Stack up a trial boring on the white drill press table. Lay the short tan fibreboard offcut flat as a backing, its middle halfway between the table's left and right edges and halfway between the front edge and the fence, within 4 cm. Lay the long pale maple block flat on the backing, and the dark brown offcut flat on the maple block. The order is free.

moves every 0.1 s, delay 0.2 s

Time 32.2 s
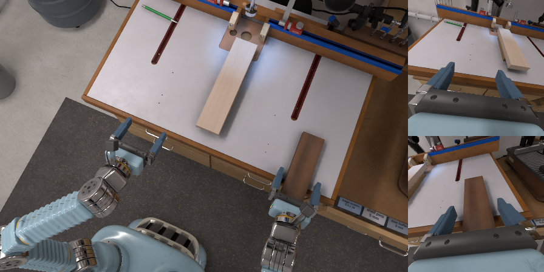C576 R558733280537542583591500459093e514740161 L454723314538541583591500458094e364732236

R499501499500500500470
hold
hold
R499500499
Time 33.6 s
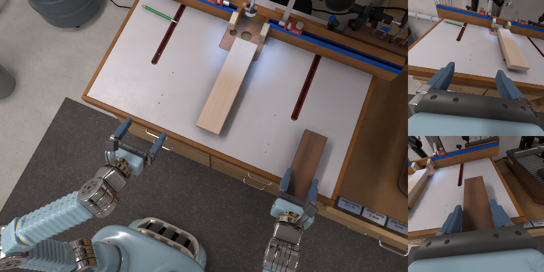C576 R558727280537543583591500459062e513739164 L454723314538541583591500458094e364732236

R486496514
R476493524
R469491532
R464490537
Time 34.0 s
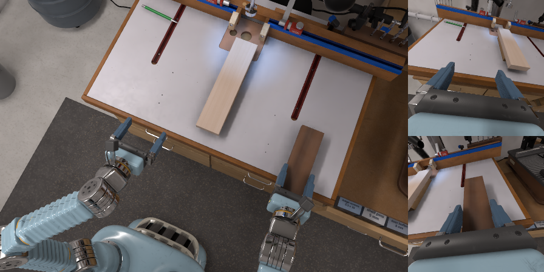C576 R554725284537543583591500460062e511737166 L454723314538541583591500459094e364732236

R463490540
R463492540
R463494539
R463496539
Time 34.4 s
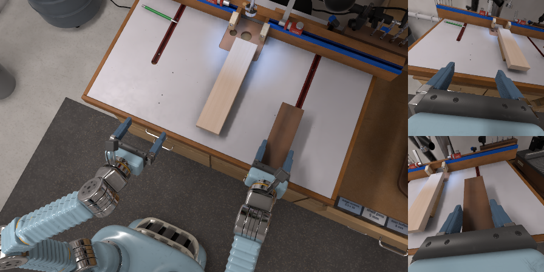C576 R540721300537543583591500459062e498732181 L454723314538541583591500459094e364732236

R463497540e470504543
R463499540
R462500540
R466501537
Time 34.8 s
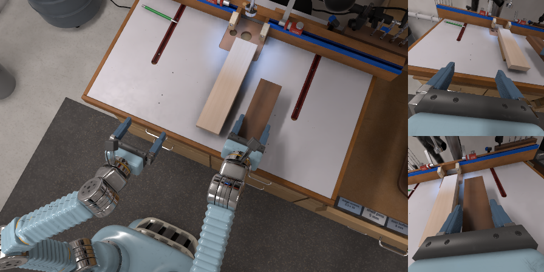C576 R525720318537543583591500459062e486731198 L454723314538541583591500459094e364732236

R469502535
R476504530
R482506525
R489507517
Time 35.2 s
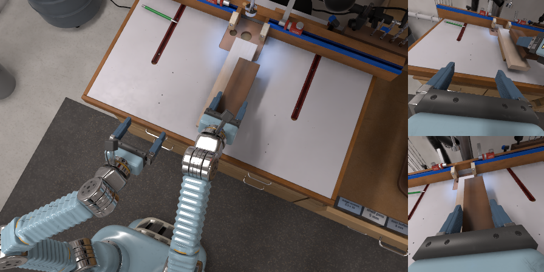C576 R512720334537543583591500459062e478737216 L454723314538541583591500458094e364732236

R494507510
R497505504
R499504500
hold
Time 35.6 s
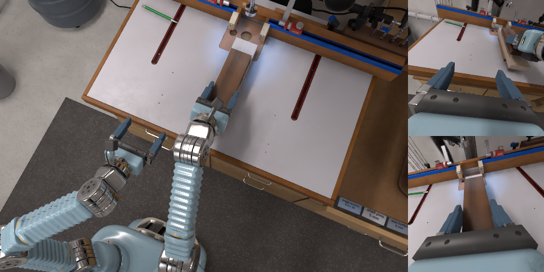C576 R508723341537543583591500459062e476743226 L454723314538541583591500458094e364732236

R500502498500500500532
R500501498
hold
hold
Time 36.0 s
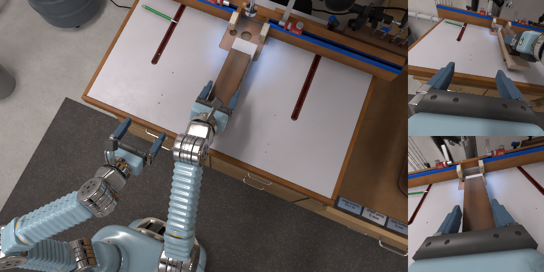C576 R508723341537542583591500460069e476743226 L454723314538541583591500458094e364732236

hold
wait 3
R501502497
hold
R501501497
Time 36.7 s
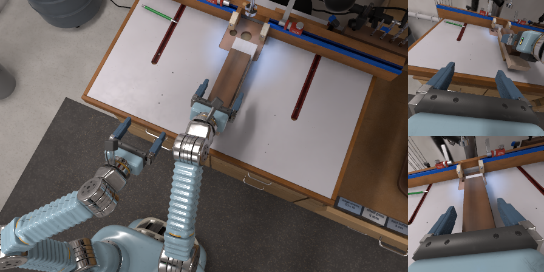C576 R508723341537543583591500460094e476743226 L454723314538541583591500458094e364732236

hold
hold
R497496493
R495490486
R492483475
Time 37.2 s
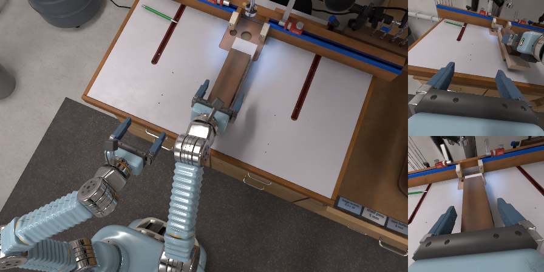C576 R508724341537543583591500460094e476742225 L454723314538541583591500458094e364732236

R492482466
R495484457
R501490452
R506495450500501500500e506483447
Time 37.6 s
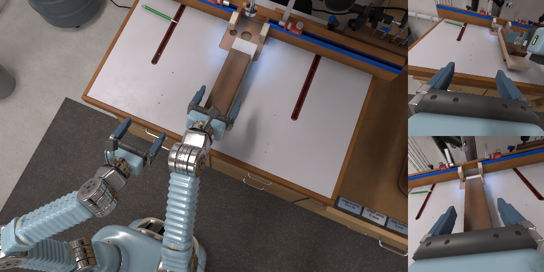C576 R505717332537542583591500460094e474738217 L454723314538541583591500458094e364732236

R508497450e510487449
R507498455
R507499460
R505500470
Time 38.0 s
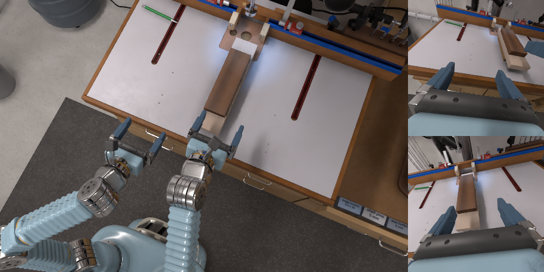C576 R506714313537542583591500459094e477730195 L454723314538541583591500458094e364732236

R504500480
R502500490
R500500495
hold
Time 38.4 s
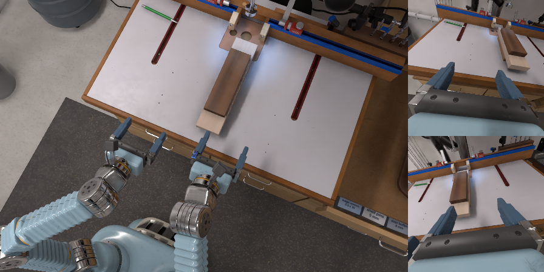C576 R508714300537542583591500459094e485729182 L454723314538541583591500458094e364732236

hold
hold
hold
hold
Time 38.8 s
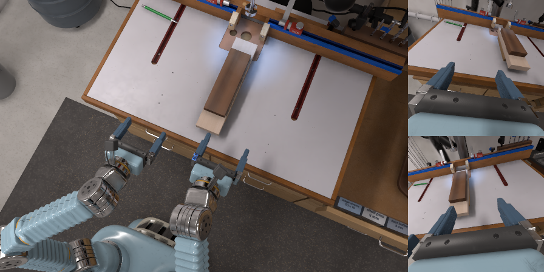C576 R508713299537542583591500459094e485729181 L454723314538541583591500458094e364732236

hold
hold
hold
hold
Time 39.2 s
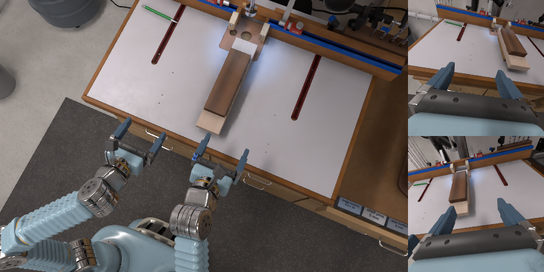C576 R508713299537542583591500459094e485729181 L454723314538541583591500458094e364732236

hold
hold
hold
hold
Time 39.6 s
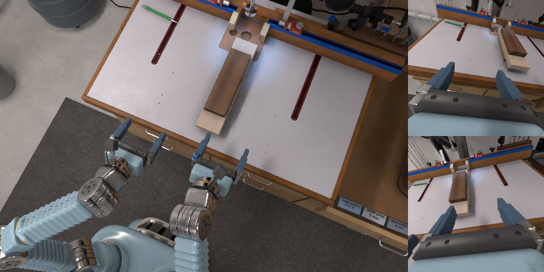C576 R508713299537542583591500459094e485729181 L454723314538541583591500458094e364732236

done
